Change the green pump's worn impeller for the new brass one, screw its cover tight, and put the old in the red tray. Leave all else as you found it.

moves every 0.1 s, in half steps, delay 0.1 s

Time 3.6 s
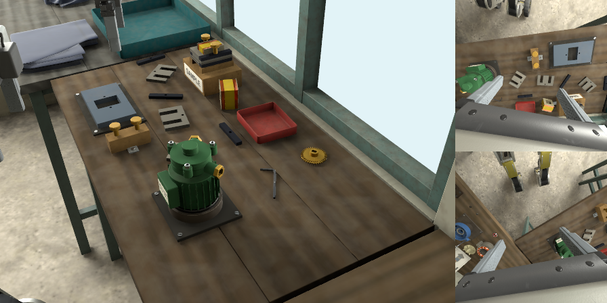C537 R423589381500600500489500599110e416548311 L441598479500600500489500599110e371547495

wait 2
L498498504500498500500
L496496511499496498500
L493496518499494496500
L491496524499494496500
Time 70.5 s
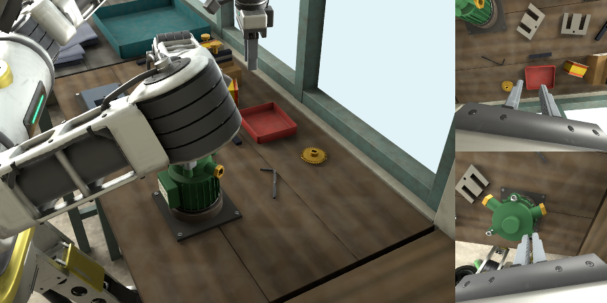C537 R479632414500600501582500443008e489559345 L510618483500600500488500599034e443564508

R500500497499382498500e507522500
R500500497498380501500
R500500497498380501500
R500500497500382500500
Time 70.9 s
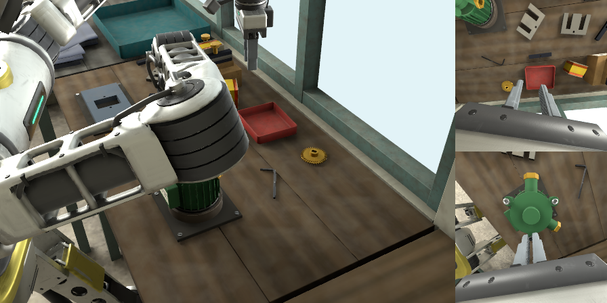C537 R478632414500600500596500528008e491564344 L510618483500600500488500599034e443565508

R502500499500382500500e504516499
R502500499499380498500
R502500499499380498500
R502500499500382500500
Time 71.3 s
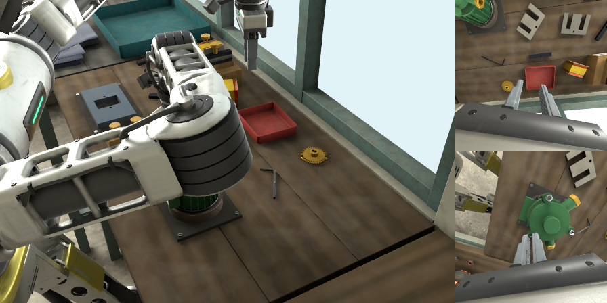C537 R478632414500600500539500592008e492569344 L510618483500600500488500599034e443565508

R502500499500382500500
R502500499500382500500
R502500499500382500500
R502500499500382500500e501508502
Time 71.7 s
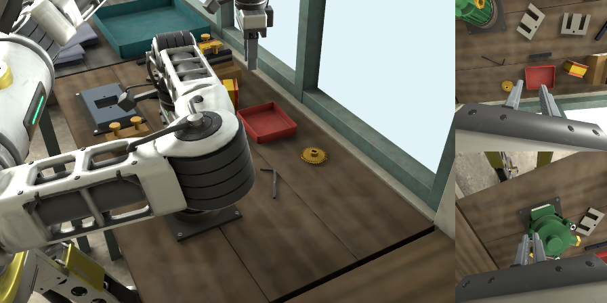C537 R478632414500600500454500589008e493573344 L510618483500600500488500599034e443565508

R502500499500380500500
R502500499500380500500
R502500499500390500500
R502500499499432498500
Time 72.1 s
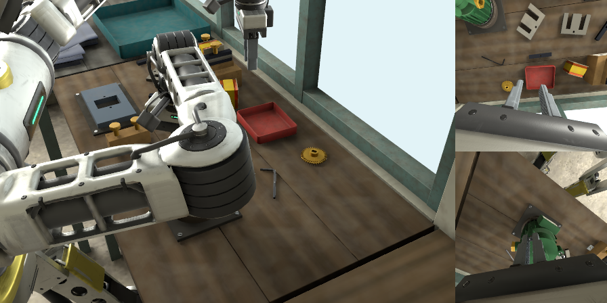C537 R479632414499600500402499521008e494576344 L510618483500600500488500599034e443565508

R502500499499474498500
hold
hold
R502500499500552500510
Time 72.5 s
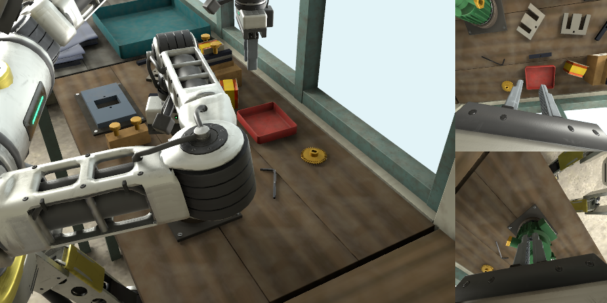C537 R479632414500600500400500499008e494577344 L510618483500600500488500599034e443565508

R502500499500600500507
R500500500500618500500
R498500501500620500500e497482500
R498500501500620500500
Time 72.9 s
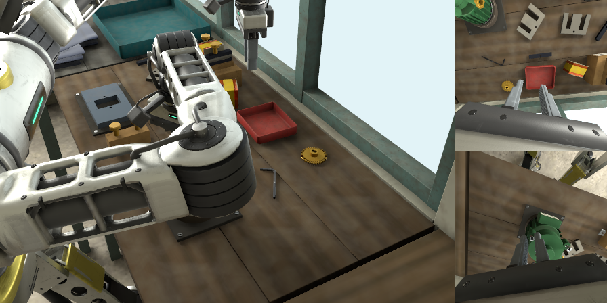C537 R479632414500600500423500564015e494576343 L510618483500600500488500599034e443565508

R500500500500618500500
R500500500500618500500
R500500500500618500500e496480501
R498500501500618500500
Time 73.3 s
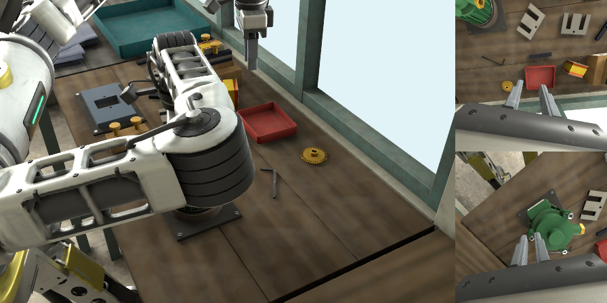C537 R479632414500600500501500600015e493572344 L510618483500600500488500599034e443565508

R500500500500620500500
R500500500500620500500
R500500500500618500500e493476500
R500500500500618500500
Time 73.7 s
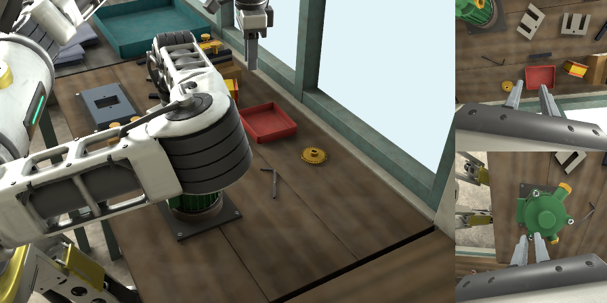C537 R479632414500600500578500563015e492568344 L510618483500600500488500599034e443565508

R500500500500618500500
R500500500500618500500
R500500500500620500500
R500500500500620500500
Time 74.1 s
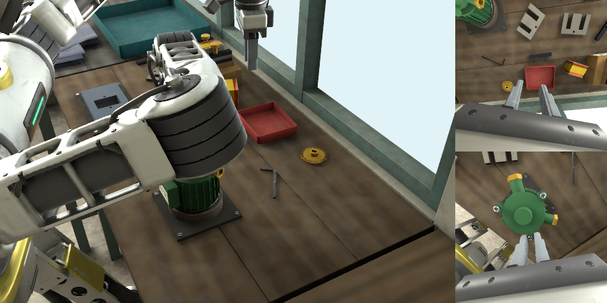C537 R479632414500600500598500479015e490563344 L510618483500600500488500599034e443565508

R500500500500618500500e488468507
R500500500500618500500
R500498500500618500500
R500500500500618500500
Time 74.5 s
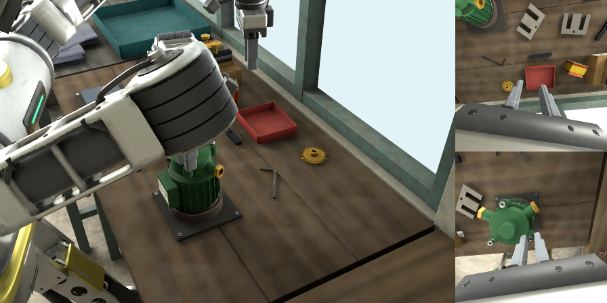C537 R479632414500600500546500411015e488557345 L510618483500600500488500599034e443564508

R500500500500602500485
R500500500500520500500
R499500498499432498500
R499498498500390500500
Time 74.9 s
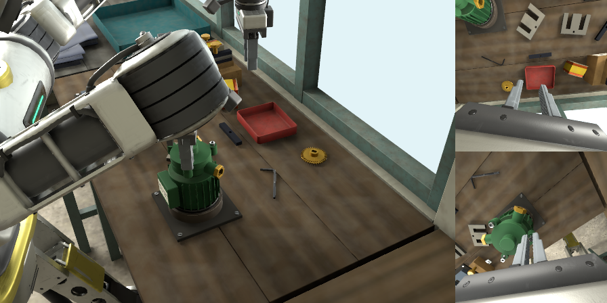C537 R479632414500600500508500400009e486553346 L510618483500600500488500599034e443564508

R499498498498382501500
R499498498500380500500
R499498498500380500500e509522496
R500498497500380500500
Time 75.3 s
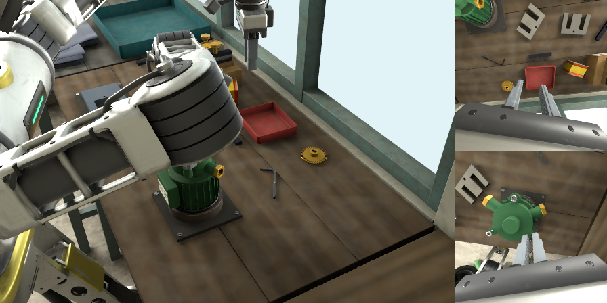C537 R479632415500600500582500443009e489560345 L510618483500600500488500599034e443564508

R500498497500382500500
R500498497500382500500
R500498497499380498500
R502498496499380498500
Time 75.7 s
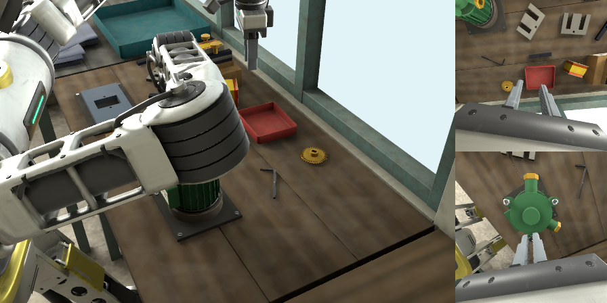C537 R478632415500600501596500527009e491565344 L510618483500600500488500599034e443565508

R502498496500380500500
R502498496500382500500e503514498
R503498498499382498500
R503498498499380498500
